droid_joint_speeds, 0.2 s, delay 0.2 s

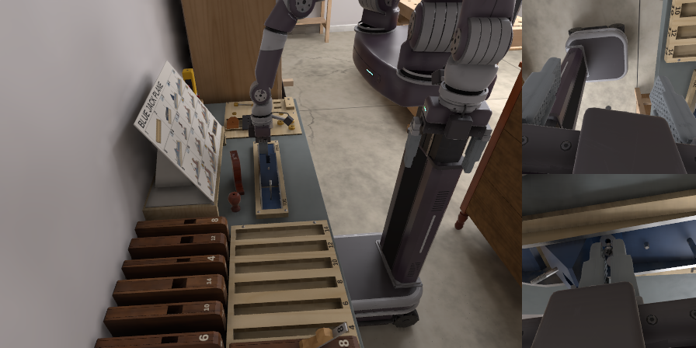R joints -23 65 29 66 25 17 0, 449 6 52, 0 14 -99, -2 -99 -14, 9. L joints 75 6 23 127 1 25 -2, 132 444 322, 0 -1 -100, 96 -28 0, 94. Torso joints 932. Base. Camera 479 946 716, -1 -79 -62, -100 5 -5

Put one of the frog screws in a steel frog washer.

[-0.01, 0.06, -0.01, -0.05, 0.00, 0.00, 0.01, 1.00, 0.00, 0.00, 0.00, 0.00, 0.00, 0.00, 0.00, 0.00, 0.000, 0.000, 0.000, 0.00]
